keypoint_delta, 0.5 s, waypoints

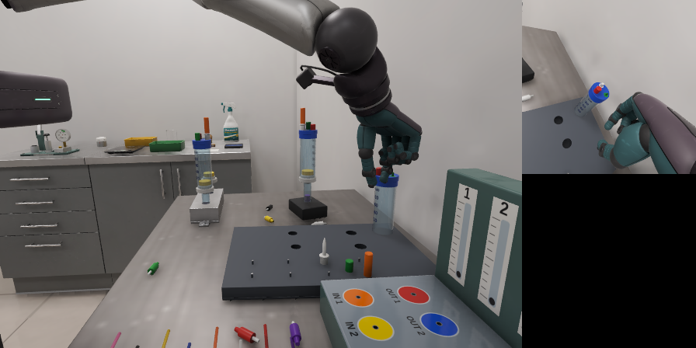R 197 132 502, 2 100 2, 81 -3 59, 8, tips 16 30 123, 16 63 124, 7 44 73, -10 40 66, -21 39 59. Base. Camera 290, -1 23 97, 100 3 0

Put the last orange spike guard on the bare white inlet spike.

R461577427498500503514498493t499497501i499502501m500500501r500500500l500500500 B500500500
